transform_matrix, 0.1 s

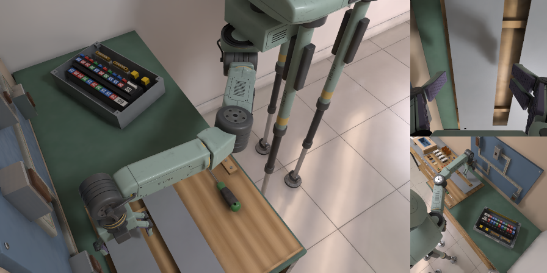R 805 309 80, -1 -1 -100, -100 4 1, 105. Base. Camera 792 680 923, -32 -51 -80, -84 54 -1
matrix: -0.039 -0.999 -0.006 0.805 -0.999 0.039 -0.006 0.309 0.006 0.005 -1.000 0.080; gripper: 0.105
base: 0.000 0.000 0.000

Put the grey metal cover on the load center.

matrix: -0.038 -0.999 0.002 0.813 -0.999 0.038 0.004 0.313 -0.004 -0.002 -1.000 0.068
